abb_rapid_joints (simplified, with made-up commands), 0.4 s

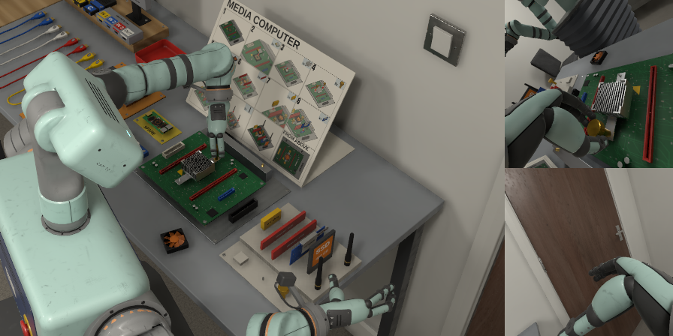R joints 1 13 -12 144 11 -72 111, 440 -176 257, 72 60 -34, 67 -74 11, 81, tips 13 -10 103, 18 89 104, 3 90 105. L joints 44 56 -34 53 142 -121 -75, 458 413 62, 0 0 -100, 40 92 0, 28, tips 15 -19 104, 18 -60 105, 3 -59 105. Torso joints 289. Base. Camera -85 -733 1306, 34 61 -72, 88 -48 1
T_ROB_R: MoveAbsJ [0.7,13.5,-11.9,143.6,10.9,-72.2,111.2], v10, fine, tool0;
T_ROB_R: g_MoveTo 80.6;
T_ROB_R: Set_thumb [12.6,-10.3,103.3];
T_ROB_R: Set_index [17.8,89.0,104.3];
T_ROB_R: Set_middle [3.4,89.6,105.3];
T_ROB_L: MoveAbsJ [43.9,55.9,-34.4,52.6,142.2,-121.1,-75.5], v10, fine, tool0;
T_ROB_L: g_MoveTo 27.7;
T_ROB_L: Set_thumb [14.8,-19.1,104.4];
T_ROB_L: Set_index [18.1,-59.9,105.1];
T_ROB_L: Set_middle [2.6,-58.9,105.0];
Set_torso [289.2];
Set_base [0.0,0.0,0.0];

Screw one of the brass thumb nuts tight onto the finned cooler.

T_ROB_R: MoveAbsJ [0.7,13.5,-11.8,143.6,10.9,-72.1,111.2], v10, fine, tool0;
T_ROB_L: MoveAbsJ [27.3,64.3,-25.5,72.9,129.9,-84.5,-54.6], v300, fine, tool0;
T_ROB_L: g_MoveTo 31.4;
T_ROB_L: Set_thumb [12.7,-18.5,104.4];
T_ROB_L: Set_index [18.1,-60.8,105.0];
T_ROB_L: Set_middle [3.4,-60.5,105.0];
Set_base [-0.1,0.1,0.0];
